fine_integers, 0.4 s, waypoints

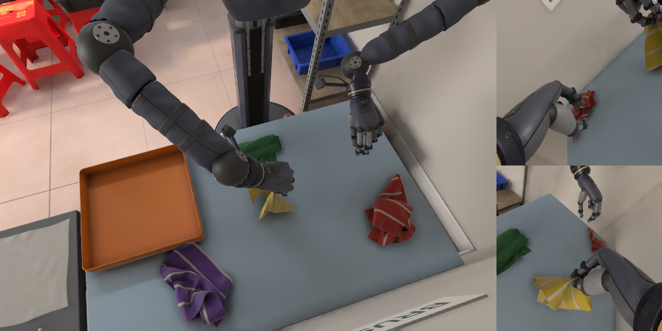R 559 -136 151, 0 0 -100, -1 100 0, 0, tips 14 37 125, 24 48 125, 5 50 125, -10 43 56, -22 41 51. L 509 132 133, 42 1 -91, -90 16 -41, 25, tips 15 -26 124, 24 -67 126, 6 -67 126, -10 -40 66, -21 -39 60. Base. Camera 829 -262 847, -44 10 -89, 28 96 -3
55903,-13624,15148,125,-31405,17,0,1357,3668,12509,2392,4781,12480,534,5008,12517,-976,4262,5577,-2175,4145,5111,50930,13224,13280,-17982,21204,-3872,2537,1508,-2647,12420,2358,-6679,12550,648,-6688,12553,-970,-4007,6585,-2094,-3943,5970,0,0,0

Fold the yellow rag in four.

55885,-13626,15124,120,-31436,-8,0,1664,5544,11849,2187,4248,12283,552,4418,12168,-988,4267,5555,-2119,4092,5140,50928,13223,13276,-17982,21204,-3872,2517,1526,-2690,12500,2356,-6721,12550,645,-6730,12551,-974,-4044,6577,-2068,-3945,5986,4,-1,-2
